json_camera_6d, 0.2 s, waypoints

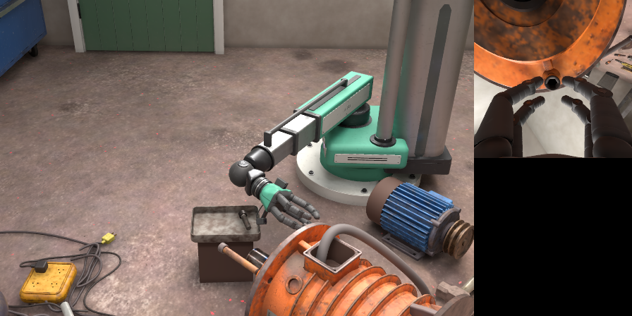R 181 162 1437, 68 48 -55, 60 7 80, 28, tips 19 -22 146, 18 22 146, -18 22 147, -18 -22 146. Camera 1184, -1 -86 -51
{"arm": {"position": [0.181, 0.162, 1.437], "rotation": [-0.419, 0.874, 0.244, 0.601, 0.066, 0.797], "gripper": 0.028, "thumb": [0.019, -0.022, 0.146], "index": [0.018, 0.022, 0.146], "middle": [-0.018, 0.022, 0.147], "ring": [-0.018, -0.022, 0.146]}}

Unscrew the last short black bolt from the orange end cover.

{"arm": {"position": [0.178, 0.162, 1.434], "rotation": [-0.310, 0.874, 0.375, 0.662, -0.085, 0.745], "gripper": 0.020, "thumb": [0.019, -0.018, 0.146], "index": [0.018, 0.019, 0.146], "middle": [-0.018, 0.017, 0.147], "ring": [-0.018, -0.018, 0.146]}}
